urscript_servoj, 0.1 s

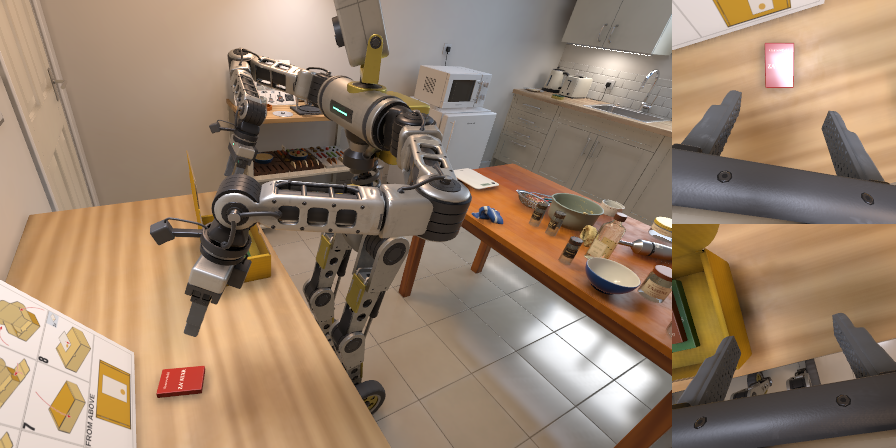R joints 103 52 -115 137 64 -75 94, 363 -178 994, 34 -3 -94, -7 -100 0, 84. L joints 84 62 -83 85 86 -73 -8, 540 362 1032, 30 -11 -95, -50 -86 -6, 74. Torso joints 482. Base. Camera 578 805 1466, -44 -73 -53, -88 47 10
servoj([1.7929, 0.9087, -2.0097, 2.3932, 1.1114, -1.3014, 1.6329]) # right
rq_move(60) # right
servoj([1.4641, 1.0897, -1.4418, 1.4864, 1.5060, -1.2799, -0.1402]) # left
rq_move(83) # left
set_torso([0.482])
set_base([0.000, 0.000, 0.0000])

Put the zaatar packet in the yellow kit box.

servoj([1.7934, 0.9088, -2.0094, 2.3939, 1.1122, -1.3018, 1.6329]) # right
servoj([1.3578, 1.0774, -1.4532, 1.4466, 1.4653, -1.1466, -0.0363]) # left
set_base([0.000, 0.000, 0.0002])
